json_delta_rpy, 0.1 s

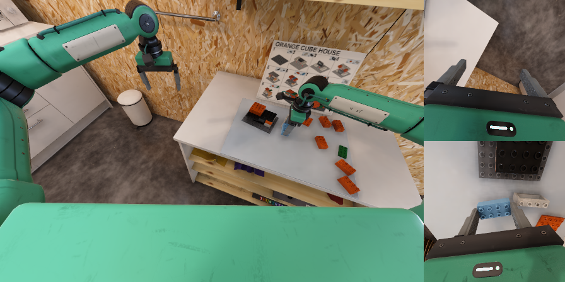R 562 -348 62, 0 0 -100, 94 -35 0, 62. L 620 199 235, 0 0 -100, 0 100 0, 110. Base. Camera 127 0 574, 57 1 -82, 1 -100 0

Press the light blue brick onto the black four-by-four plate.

{"right": {"position": {"x": 10.6, "y": 9.3, "z": 11.2}, "rotation": {"roll": 0.0, "pitch": 0.0, "yaw": -1.6}, "grip": 0.48}}
